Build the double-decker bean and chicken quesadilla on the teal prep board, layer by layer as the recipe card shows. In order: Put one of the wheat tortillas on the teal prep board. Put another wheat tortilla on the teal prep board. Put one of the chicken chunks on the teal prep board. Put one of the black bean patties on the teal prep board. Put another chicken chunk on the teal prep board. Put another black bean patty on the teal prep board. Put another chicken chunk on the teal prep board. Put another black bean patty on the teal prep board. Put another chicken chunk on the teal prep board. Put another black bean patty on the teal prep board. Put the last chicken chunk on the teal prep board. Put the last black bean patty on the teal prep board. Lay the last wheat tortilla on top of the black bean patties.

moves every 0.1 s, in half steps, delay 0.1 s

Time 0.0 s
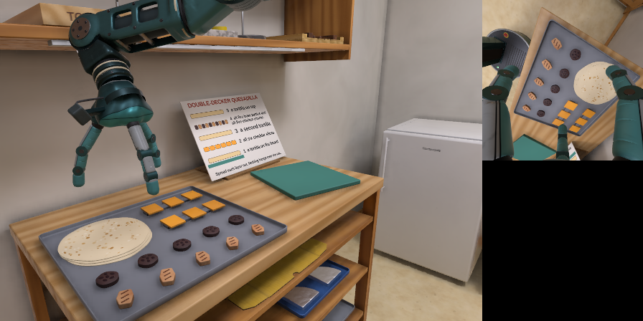C517 R452545384500600500433500574148t500416653i573542653m427542653e501468383

hold
R489508504501492508500
R472520511500480521500
R460528516501470530500
R455530519501464533500
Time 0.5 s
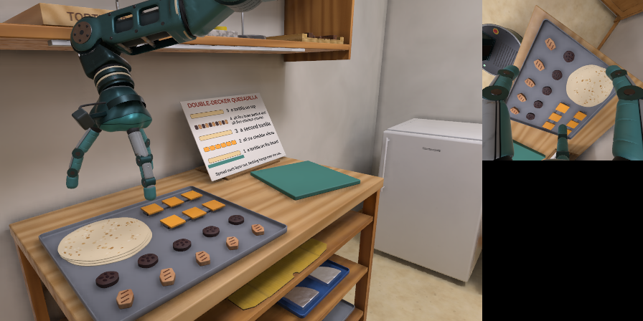C517 R448548386490599500426493567148t500416653i573542653m427542653e501468383

R452530520504458535500
R455528519507452535500
R460524516508452531500
R468522513509456526500e511562499
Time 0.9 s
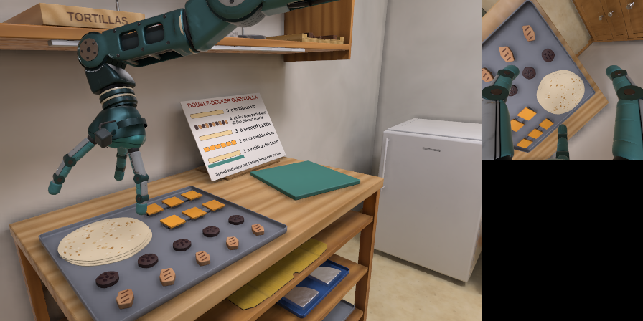C517 R437554390466594496413470539148t500416653i573542653m427542653e502474384

R472520511508458525500e511554499
R474520512511450525500
R476524513515438526500
R481526513519430524500
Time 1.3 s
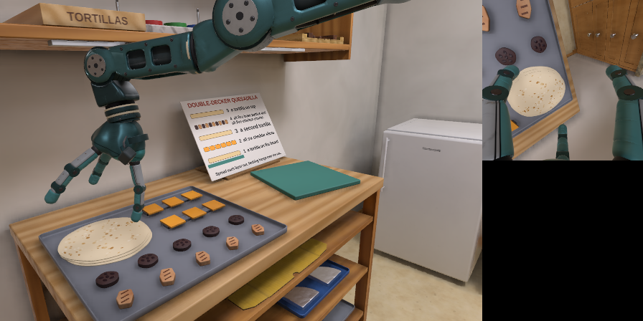C517 R431559392452587487412452503148t500416653i573542653m427542653e505483384

R490528515522426521500
R499530517523424517500
R506532518527424512500e510528503
R514534520529424506500e514530499
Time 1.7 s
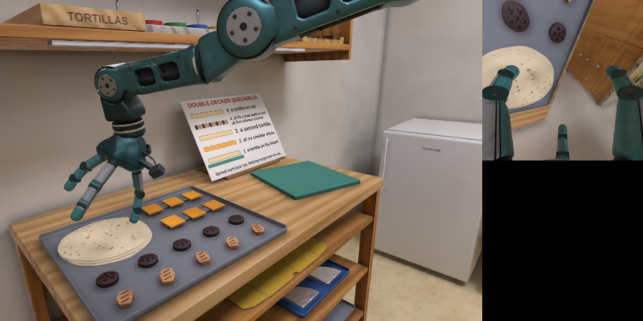C517 R429565395451583472435444449148t500416653i573542653m427542653e506487385

R519534524531424503500e514534499
R524532531531426500500e516532500
R528532535534428497500
R530530542535430493500
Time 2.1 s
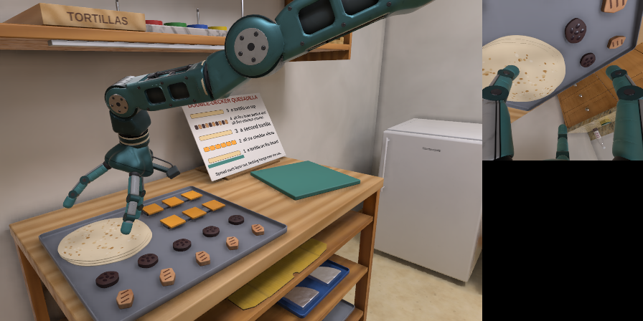C517 R435572401468589468477460411148t500416653i573542653m427542653e509494386

R532530546536434489500
R528524547536440489500
R528520547534444487500
R525514548533450486500
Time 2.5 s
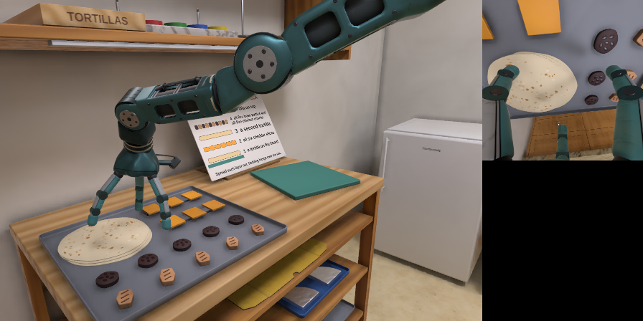C517 R442579411489598483522486404148t500416653i573542653m427542653e512500386

R522510545530456486500
R515506531522472490500
hold
hold
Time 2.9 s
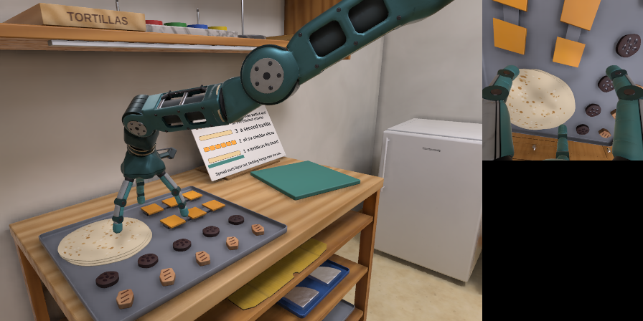C517 R446580420500600500547500412148t500416653i573542653m427542653e515504386

R500500500500500500500
R500500500
R502500501
R502500504 B500500503
R504500508 B500500506
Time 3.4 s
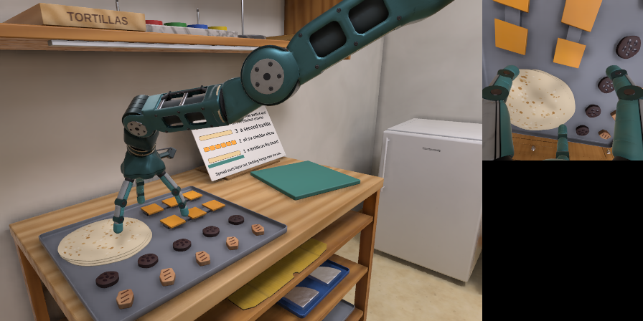C517 R446580420500600500547500412148t500416653i573542653m427542653e515505385

R505500510500502500500 B500500510
R506500511500504500500 B500500514
R507500517500504500500 B500500517
R510500525500504500500 B500500519
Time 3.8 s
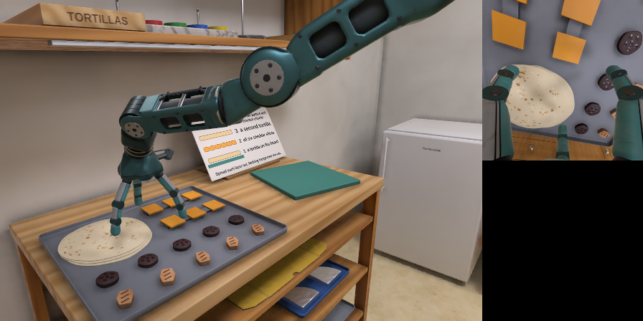C517 R445581417500600500548500413148t500416653i573542653m427542653e515505384

R514500532500506500500 B500500520
R516500535500506500500 B500500521
R517498539500508500500 B500500522
R520500540500508500500 B500500521
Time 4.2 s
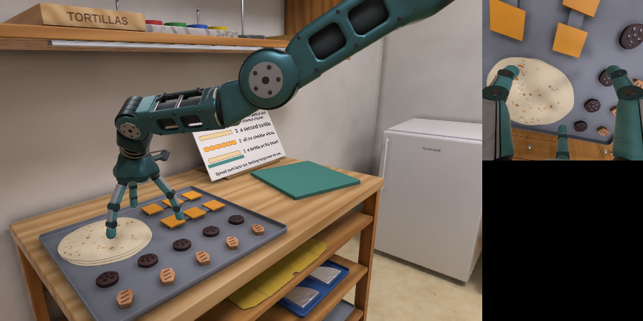C517 R444580415500600500550500413148t500416653i573542653m427542653e514506382

R519500540500508500500 B500500519
R518500540500508500500 B500500517
R516500539500506500500 B500500515
R516500534500506500500 B500500512
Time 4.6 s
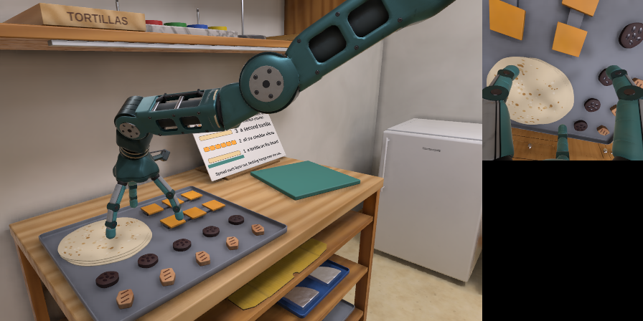C517 R444581415500600500550500413148t500416653i573542653m427542653e514507382

R512500529500506500500 B500500508
R509500524500504500500 B500500504
R511498519500504500500
R515500511 B503500500
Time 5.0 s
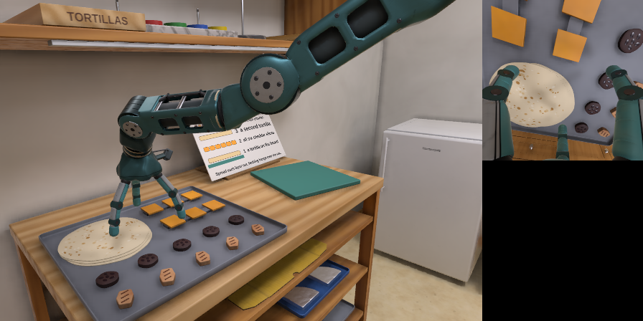C517 R445580418500600500548500413148t500416653i573542653m427542653e515508383

R515500503500502500500 B506500500
R516502494 B509500500
R517502489 B512500500
R519502485 B513500500
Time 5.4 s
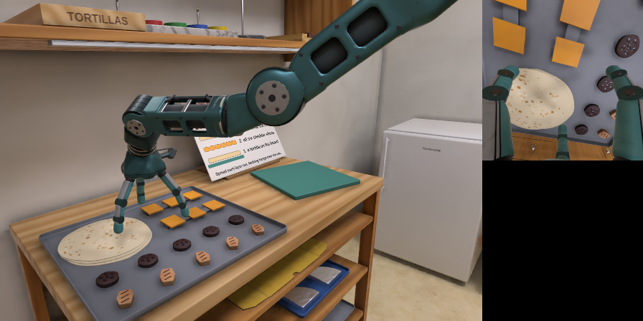C517 R447580420500600500547500412148t500416653i573542653m427542653e517513384

R520502483 B514500500
R523500484 B514500500
R521498485 B513500500
R518500488 B511500500
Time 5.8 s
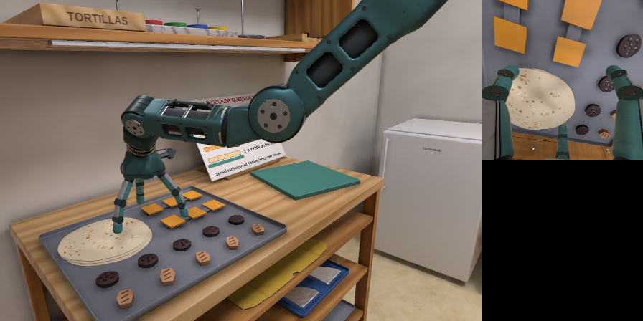C517 R446580420500600500547500412148t500416653i573542653m427542653e518520384

R514500489 B509500500
R509500492 B506500500
B503500500
R503500497
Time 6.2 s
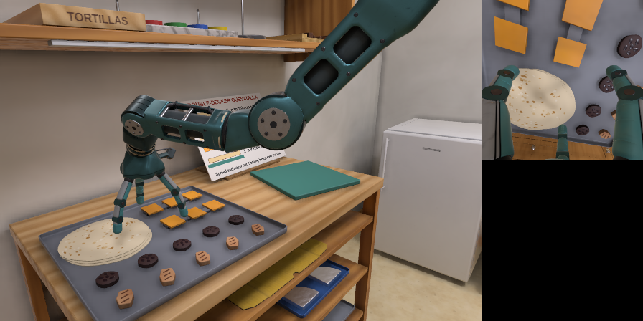C517 R446581420500600500547500412148t500416653i573542653m427542653e518523385

hold
hold
hold
hold
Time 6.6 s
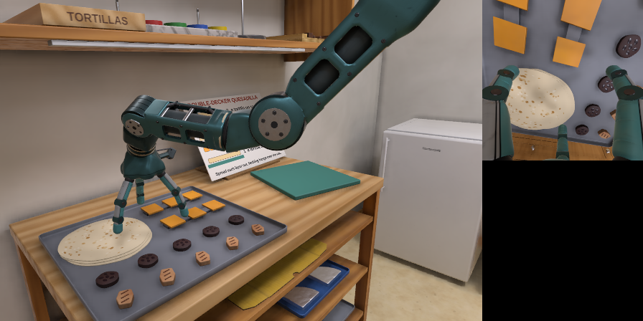C517 R446581420500600500547500412148t500416653i573542653m427542653e518523385

hold
R500498500e500506500
Re500514500
Re500520500
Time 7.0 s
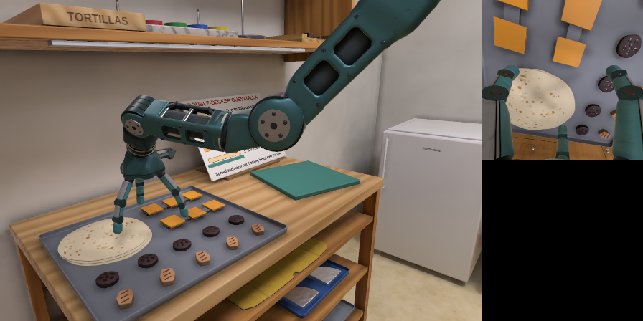C517 R446580420500600500547500412148t500416653i573542653m427542653e518523385

Re498524501
Re498526501
Re496530501
R500498500e496532501
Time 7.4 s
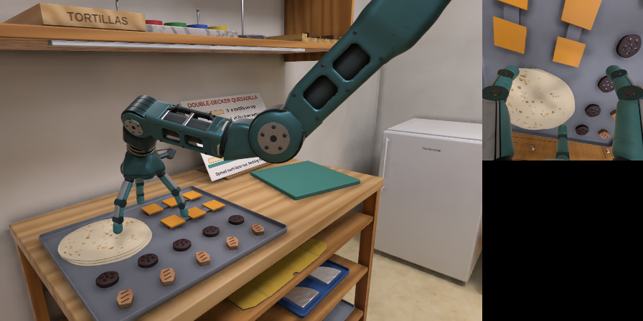C517 R446580420500600500547500412148t500416653i573542653m427542653e518529385

Re494534502
Re494534502
Re491534502
Re490532503
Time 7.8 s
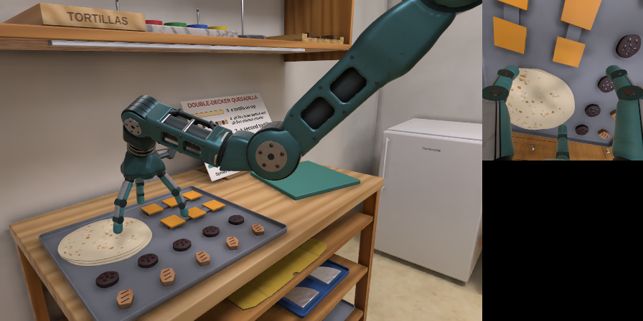C517 R446580420500600500547500412148t500416653i573542653m427542653e517536386

Re490532503
Re490530503
Re490526503
R500500500e491522502
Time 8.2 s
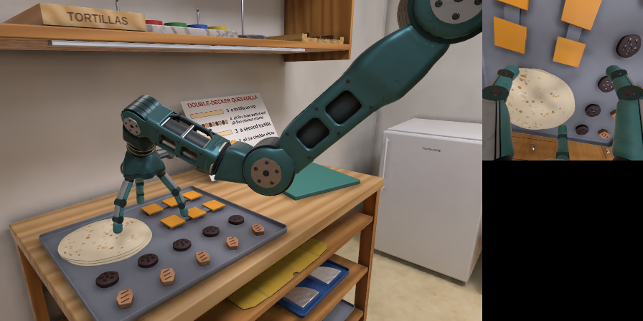C517 R446580420500600500547500412148t500416653i573542653m427542653e515544386

Re493518504
R500502500e494514502
Re496510501
hold
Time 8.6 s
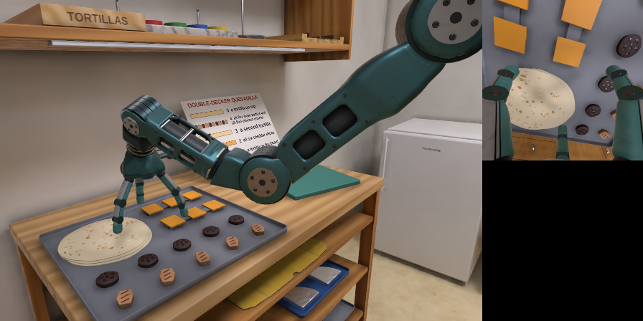C517 R446581420500600500547500412148t500416653i573542653m427542653e513548387

hold
hold
hold
R489502506500494500500
R475502513500486500500
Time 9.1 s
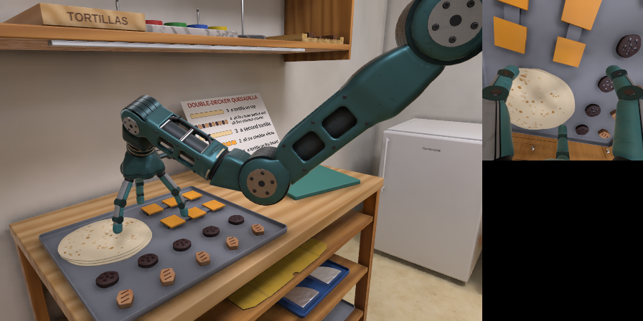C517 R446580420500600500547500412148t500416653i573542653m427542653e513548387

R458502522500478500500
R445504527500472500500
R439504530501470502500
R440504528500470503500
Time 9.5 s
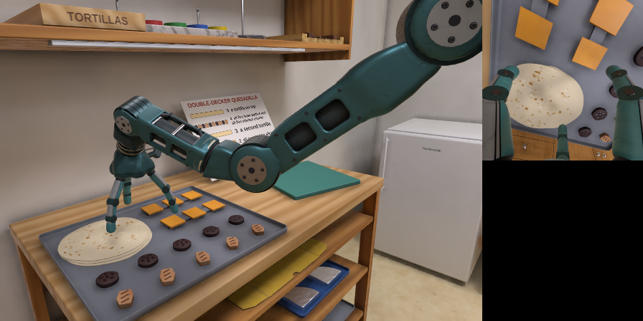C517 R438581424501600500560499420148t500416653i573542653m427542653e508542390

R452502524500476503500
R467500517501482502500
R484500508
hold
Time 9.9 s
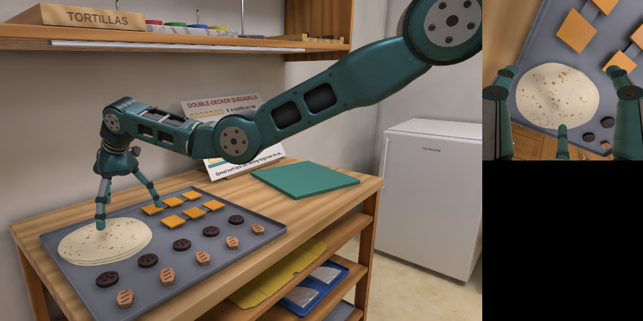C517 R427582429501600500574499433148t500416653i573542653m427542653e502531395

hold
hold
Rt500487494i495497501m505497501
Rt500487493i482490505m518490505
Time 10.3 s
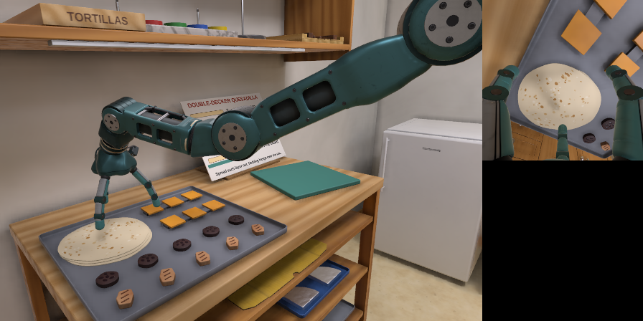C517 R427582429500600500575500434148t500416653i573542653m427542653e501530395

Ri482490505m518490505
Rt500497498i482490504m518490504
Ri482490502m518490502
Ri485491500m515491500
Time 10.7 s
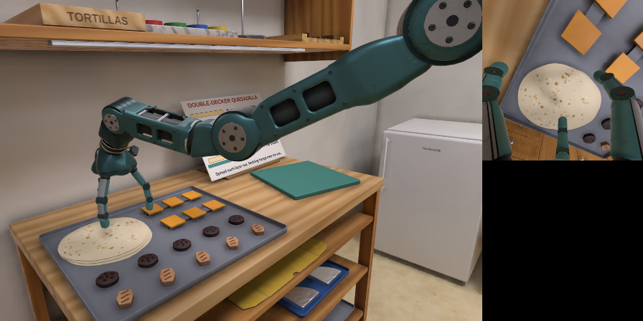C517 R427582429500600500575500433132t500403646i555531658m445531658e502530395

Ri489494499m511494499
Ri492495498m508495498
Rt500499500i493496498m507496498
Rt500498499i494496497m506496497
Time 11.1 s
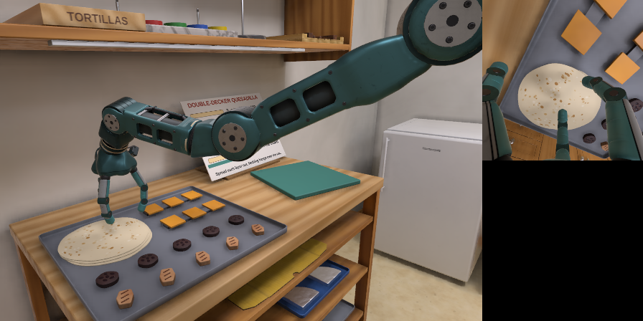C517 R427582429500600500575500433107t500403646i538522657m462522657e502530395

Rt500497499i494497497m506497497
Rt500497499i495497497m505497497
R500502500t500497499
R500512500t500498499i498499499m502499499
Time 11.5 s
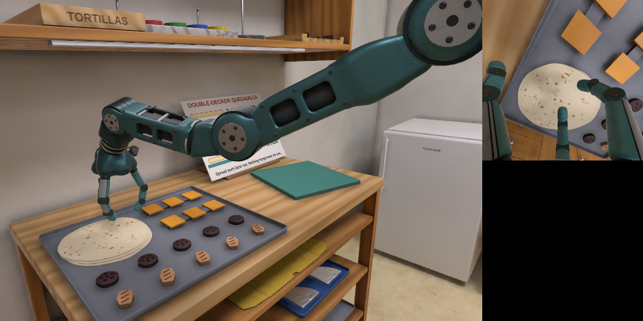C517 R427582429500600500575500433098t500399645i531518654m469518654e502530395

R501524502
R501530502
R503530500
R501526502
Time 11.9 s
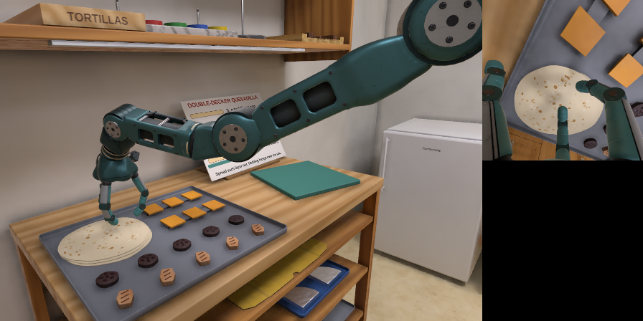C517 R427586430500600500575500433096t500398644i529517653m471517653e502531395

R501520502
R500512500
R500506500
hold
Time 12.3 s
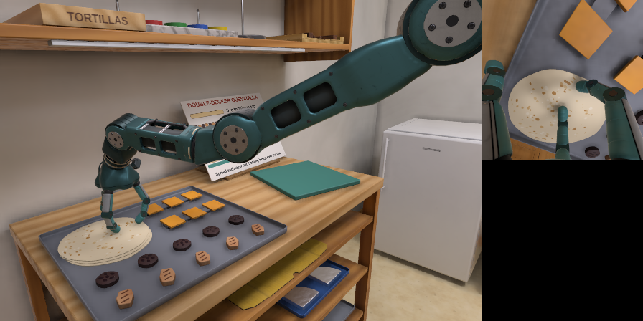C517 R427591430500600500575500433096t500397644i529517653m471517653e502531395

hold
hold
Ri491495500m508495500
hold
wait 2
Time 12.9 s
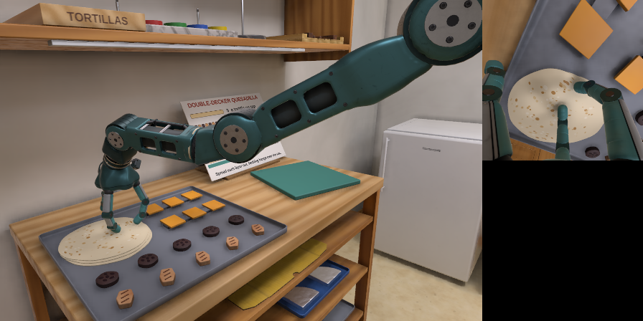C517 R427591430500600500575500433090t500397644i524514653m475515653e502531395

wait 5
R500500500
hold
hold
hold
